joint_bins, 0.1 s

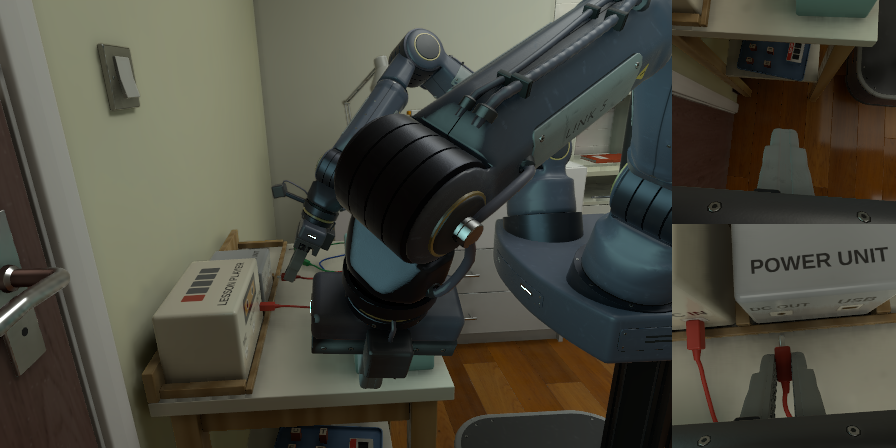R joints -15 56 9 86 112 -36 70, 610 -24 816, 47 0 -88, 1 -100 0, 12. L joints 31 32 -2 71 9 76 53, 489 426 913, 9 -43 -90, -100 -1 -9, 0. Torso joints 453. Base. Camera 513 771 1176, 0 -95 -31, -100 1 -5

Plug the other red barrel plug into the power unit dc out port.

131 132 131 121 132 125 120 0 128 128 128 128 128 128 128 0 128 128 128 128
